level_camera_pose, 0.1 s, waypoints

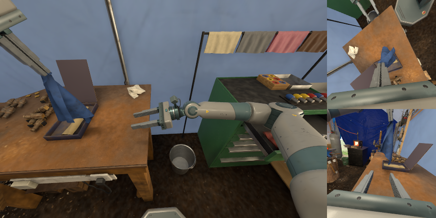R -129 392 351, -97 23 -5, -6 0 100, 60. L -389 152 350, -2 95 31, -32 29 -90, 2. Base. Head -3 42. Camera 591, 0 67 74, 100 0 0
R468598338403523495494500600060 L403538338498595531468529410002 B500500500 E500500

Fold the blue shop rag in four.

R464599337402518494494500600060 L403538338498595531496531405001 B500499500 E496501
